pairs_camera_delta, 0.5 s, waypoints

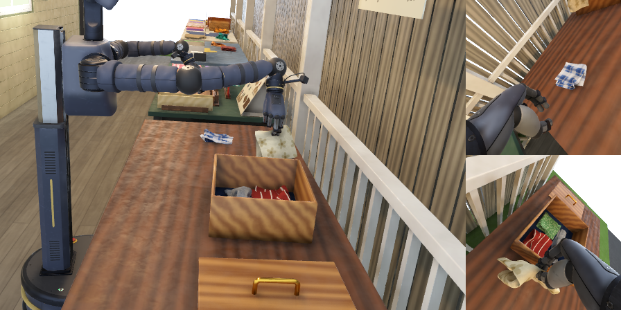R 150 -82 1694, -9 83 55, 3 56 -83, 0, tips 14 36 125, 24 49 125, 7 51 126, -10 43 56, -22 42 51. L -178 -318 2369, -8 94 33, -91 -21 36, 21, tips 16 -29 124, 23 -65 125, 7 -65 125, -10 -40 66, -21 -39 60. Base. Camera 686, 8 -94 -33

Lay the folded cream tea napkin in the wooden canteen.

R: position x=-1 y=+14 z=+1 rotation rx=+0.5 ry=+0.0 rz=-0.3 thumb thumb_x=+3 thumb_y=+19 thumb_z=-8 index index_x=-3 index_y=-9 index_z=-4 middle middle_x=-1 middle_y=-10 middle_z=-5 ring ring_x=+0 ring_y=+0 ring_z=+0 little little_x=+1 little_y=-1 little_z=+0 | L: position x=+0 y=+0 z=+0 grip=+1 index index_x=+0 index_y=+0 index_z=+0 middle middle_x=+0 middle_y=+0 middle_z=+0 ring ring_x=+0 ring_y=+0 ring_z=+0 little little_x=+0 little_y=+0 little_z=+0
